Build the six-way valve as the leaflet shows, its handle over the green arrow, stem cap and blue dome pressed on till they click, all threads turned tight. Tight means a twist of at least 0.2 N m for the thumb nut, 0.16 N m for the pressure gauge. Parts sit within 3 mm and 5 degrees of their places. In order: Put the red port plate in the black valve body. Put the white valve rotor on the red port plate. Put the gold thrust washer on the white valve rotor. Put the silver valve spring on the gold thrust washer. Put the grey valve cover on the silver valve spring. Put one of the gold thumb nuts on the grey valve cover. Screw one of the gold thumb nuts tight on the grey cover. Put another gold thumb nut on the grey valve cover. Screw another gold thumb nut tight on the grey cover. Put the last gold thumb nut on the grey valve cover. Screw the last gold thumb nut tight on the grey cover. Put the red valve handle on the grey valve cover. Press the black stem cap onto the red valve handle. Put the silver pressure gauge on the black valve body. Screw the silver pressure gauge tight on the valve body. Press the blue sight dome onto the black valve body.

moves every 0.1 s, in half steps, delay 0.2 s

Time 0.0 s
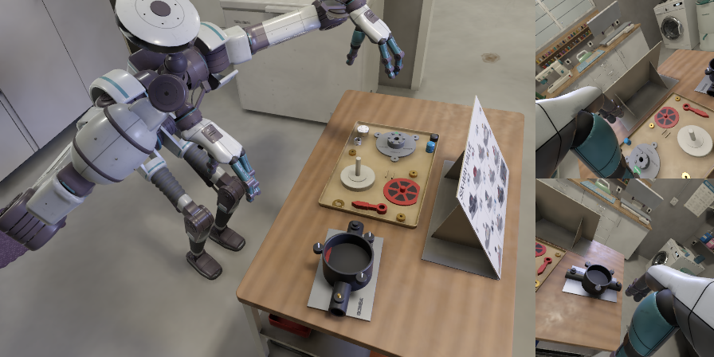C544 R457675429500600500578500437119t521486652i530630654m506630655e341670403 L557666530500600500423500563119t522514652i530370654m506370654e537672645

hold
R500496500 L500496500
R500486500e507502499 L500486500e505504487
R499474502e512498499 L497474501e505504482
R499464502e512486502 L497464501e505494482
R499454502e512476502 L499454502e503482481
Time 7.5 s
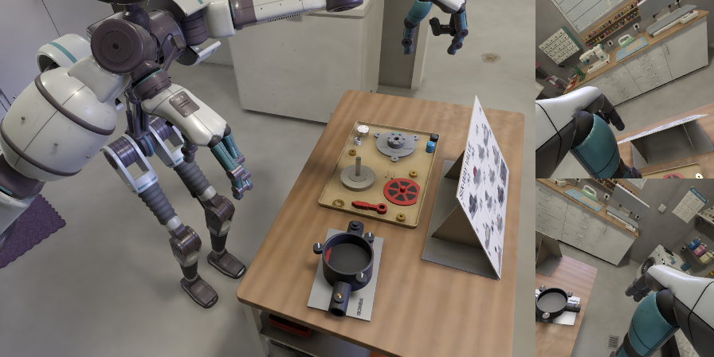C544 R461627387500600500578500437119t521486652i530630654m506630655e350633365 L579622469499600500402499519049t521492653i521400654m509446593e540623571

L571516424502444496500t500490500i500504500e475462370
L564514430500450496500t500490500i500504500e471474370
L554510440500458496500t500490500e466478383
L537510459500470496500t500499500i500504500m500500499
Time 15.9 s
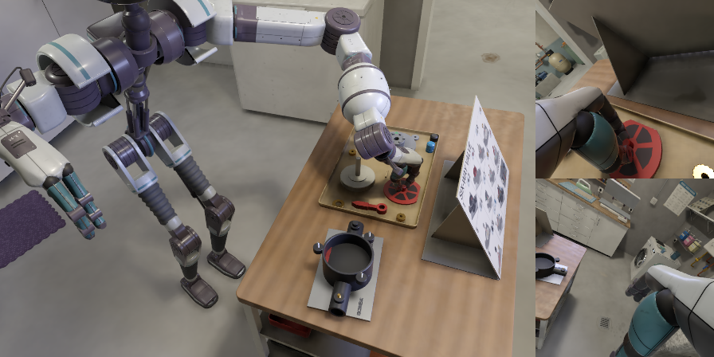C544 R399627370500600500578500437119t521486652i530630654m506630655e277626393 L577741476500600500414500449000t521457653i524427654m509446583e538658573

L491432486500516500500m500499498
L482438475500534500500
L469456459500552500500
L462470451500562500500e502476517
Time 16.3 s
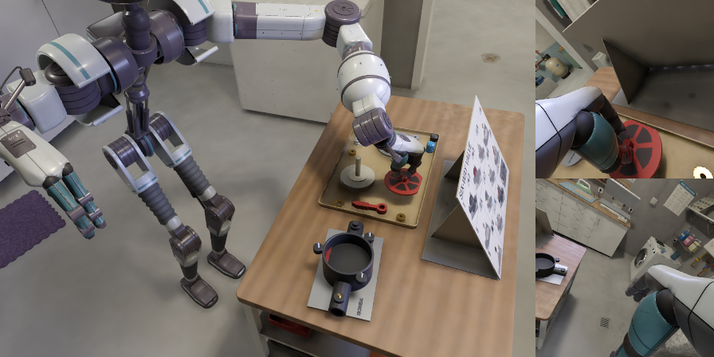C544 R399627370500600500578500437119t521486652i530630654m506630655e277626393 L576728475500600500411500455000t521457653i524427654m509446580e539652574

L457478444499570502500e502476517
L457478444499574502500e501482521
L455476443499574502500e500484518
L455476443497574501500e500484518
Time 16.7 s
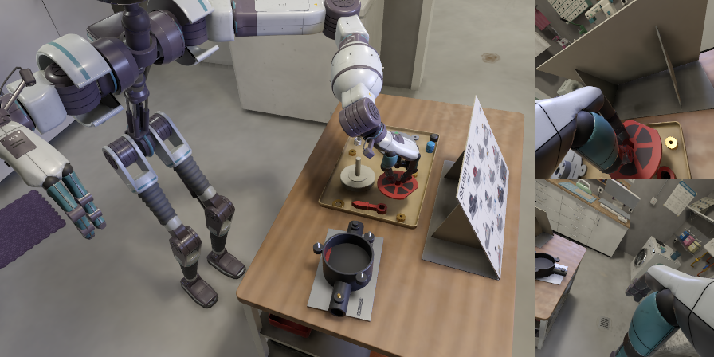C544 R399627370500600500578500437119t521486652i530630654m506630655e277627393 L568722464500600501400500499001t521457653i524427654m509445579e540647577

L456478441497574501500e501484512
L455478443497574501500e501486507
L456476441497574501500e501486503
L456476441496574503500e502486496
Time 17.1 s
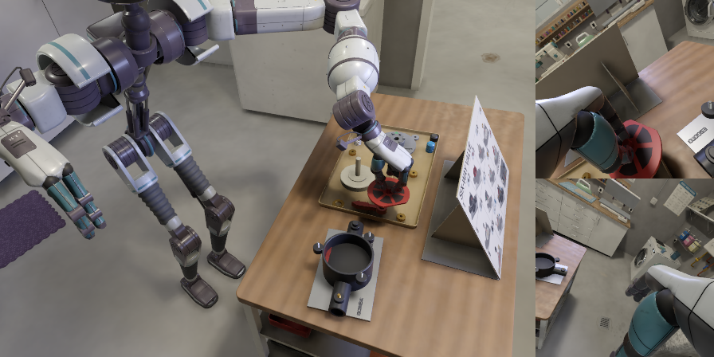C544 R399627370500600500578500437119t521486652i530630654m506630655e277626393 L559717452501600502413500549001t521457653i524427654m509445579e540644579

L458478442496574503500e502486488
L458480442498574504500e502488474
L456484441498576504500e502488465
L457490439496576503500e502496454
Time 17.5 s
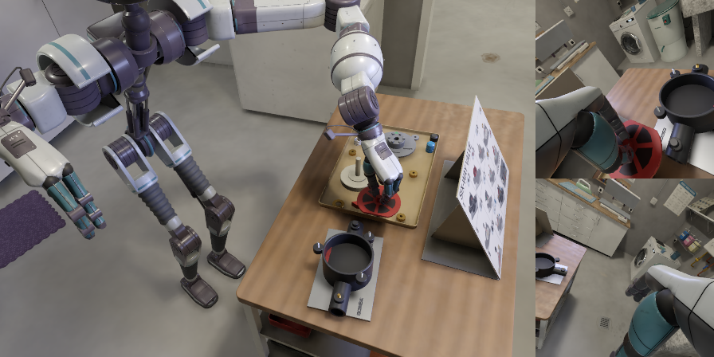C544 R399627370500600500578500437119t521486652i530630654m506630655e277627393 L551713440501600501449500586001t521457653i524427654m509445579e540641578

L457496439497574501500e500508444
L457498439499574502500e498520434
L456500441499574502500e495530423
L456500441498574504500e491536414
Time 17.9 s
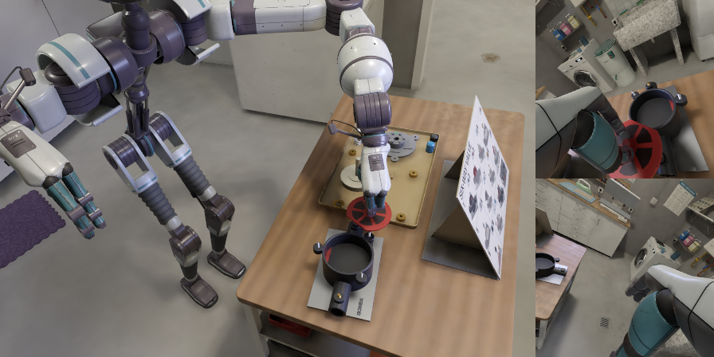C544 R399627370500600500578500437119t521486652i530630654m506630655e277626393 L542711428502600500500500600000t521457653i524427654m509445579e541639568

L457498439498574504500e485536404
L456502441501572503500
L460502447500564500500
L467502456500554500500
